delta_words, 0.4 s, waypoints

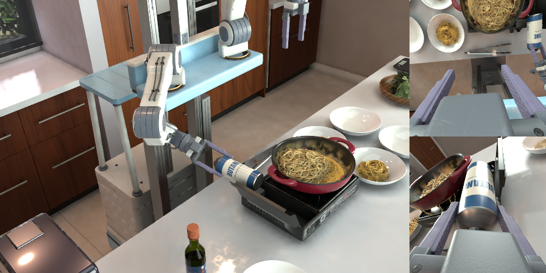R 28 926 1214, 84 34 -42, -54 54 -64, 65. L 278 542 1396, 0 100 0, -71 0 -70, 80. Camera 1081, -2 55 83, 100 4 0

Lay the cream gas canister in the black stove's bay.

R right 123 down 32 near 66 tipnear 10 cw 2 tipleft 24 close 10 L right 0
